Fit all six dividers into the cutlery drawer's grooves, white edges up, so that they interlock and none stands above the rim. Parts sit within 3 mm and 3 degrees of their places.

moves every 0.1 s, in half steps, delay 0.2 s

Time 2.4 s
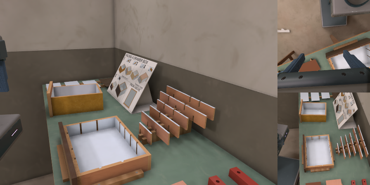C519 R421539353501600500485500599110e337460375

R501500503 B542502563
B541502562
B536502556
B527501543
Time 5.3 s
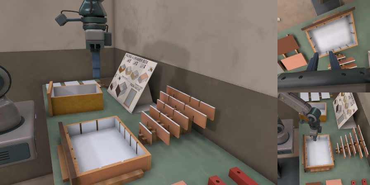C519 R470538398500600499487501599017e385447400

R577540554500544500500
R577540554501544498500
R577540554501542498500
R578540556501542498500
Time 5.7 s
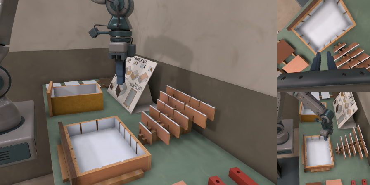C519 R487547410499600499519501598016e405452420

R578540556501544498500e571554565
R577540554501544498500e568560559
R577540554503544499500e565562550
R577538554503544499500
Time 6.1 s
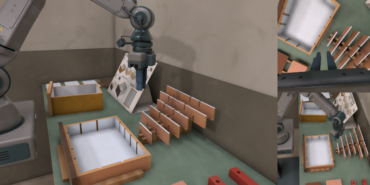C519 R503556422500600499550501587016e421462434

R577538554501544498500
R577540554500542500500
R575540553500542500500
R567542546501538498500
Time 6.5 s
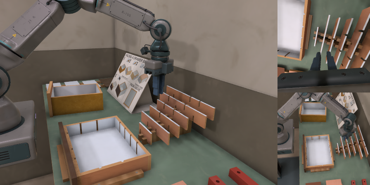C519 R520565434500600499575501566016e435476445

R553542537501530498500
R532536524501518498500
R516530510501508498500
R506516502
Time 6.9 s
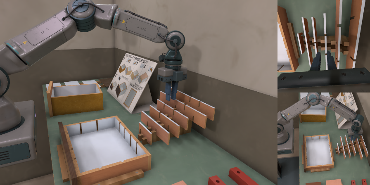C519 R533574443500600499589501545016e447492449

R500506500
hold
hold
R500520500
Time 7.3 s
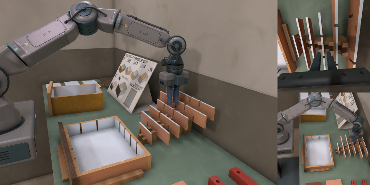C519 R534578444500600500590500543016e449495449

R497542501
R497548501
R497536503
R498520499
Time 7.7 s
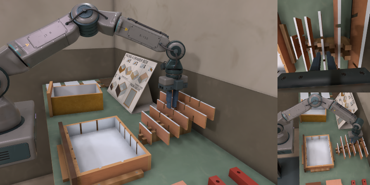C519 R533583444500600500590500543016e449497450

R500508500
hold
hold
R500498500500500500484
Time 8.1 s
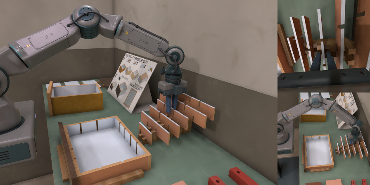C519 R533587444500600500590500543016e450499450

hold
hold
hold
R500496500
R500474500e495494502
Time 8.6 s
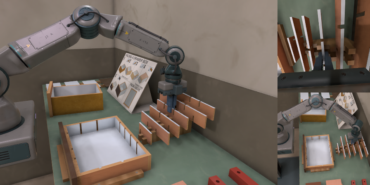C519 R533587444500600500590500543005e450499450

R496450499502498501500e487480500
R475440498502486501500
R450446491500472500500
R424470489500456500500
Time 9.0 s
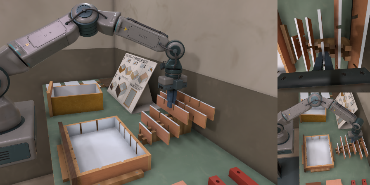C519 R533582444500600500590500544005e449497450

R405498486500446500500
R397512486499442502500
R397512486499440502500
R398510484500440500500
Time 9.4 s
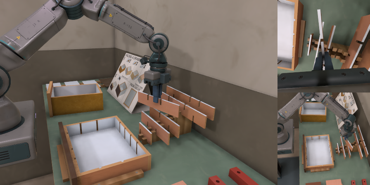C519 R515576441501600501569499573005e437481450

R398512484500440500500
R397512486500440500500
R397512486497442501500e443456468
R398510484497442501500e445460464
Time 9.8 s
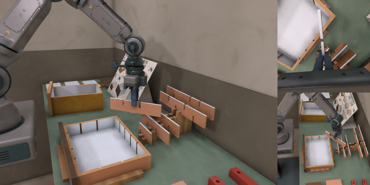C519 R493578438501600501529499596005e424467443

R399510486500440500500e447462456
R400512485502442501500
R406514485500446500500
R425520489499458502500
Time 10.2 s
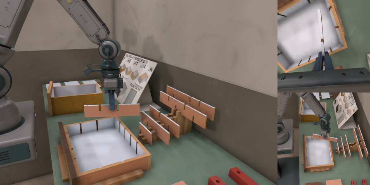C519 R470581434501600501484500599005e411458434

R449528493499472502500
R476532496500486500500
R494528498
R500520500500500500500
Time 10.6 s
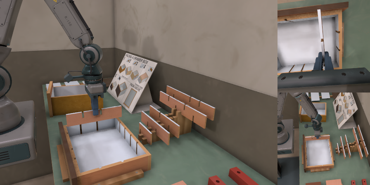C519 R456586432500600501458500591005e406454428

R500512500
R500506500
hold
hold
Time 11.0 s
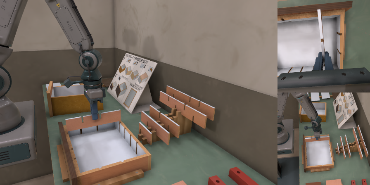C519 R456590432500600500457500590005e409455430

hold
R500500500
R500504500
R498506499
R498506499
R500508500
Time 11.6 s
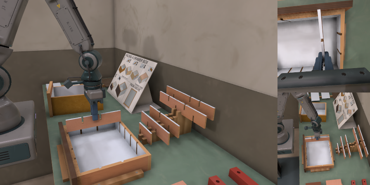C519 R456590432500600500457500590005e410456430

R500512500
R500520500
R500528500
R500534500
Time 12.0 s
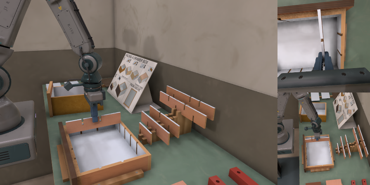C519 R456593432500600500457500590005e412457431

R500538500
R500534500
R500526500
R500518500
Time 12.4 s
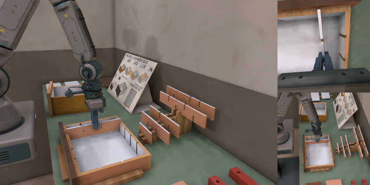C519 R455601432500600500457500590005e419460433

R500510500
R503504499
hold
R500500500
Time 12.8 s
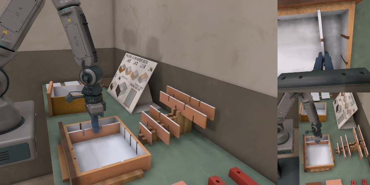C519 R456604432500600500457500590005e423463433

hold
R500500500500500500510
R500500500500500500509
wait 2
R500496500
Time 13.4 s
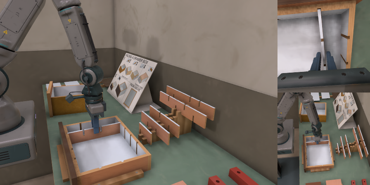C519 R456604432500600500457500590014e424463433

R500472500
R504446501500498500500
R523434506501488498500
R550436509501476498500
